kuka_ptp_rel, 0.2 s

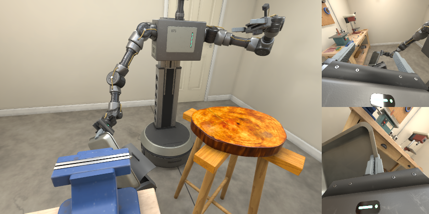R joints 19 37 -54 42 56 10 -158, 605 -572 738, 97 -23 12, -24 -59 77, 3. L joints 72 54 -39 108 -42 36 -112, 514 168 1259, 9 -99 -7, -94 -6 -34, 110. Torso joints 701. Camera 1298 -463 1264, -85 25 -47, 25 97 5

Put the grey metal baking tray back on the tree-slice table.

R: PTP_REL {A1 4.25, A2 4.95, A3 -0.79, A4 6.10, A5 -11.42, A6 -6.93, A7 2.34}
R: GRIP(0.3)
L: PTP_REL {A1 0.03, A2 -0.03, A3 0.00, A4 0.04, A5 -0.01, A6 -0.05, A7 0.04}
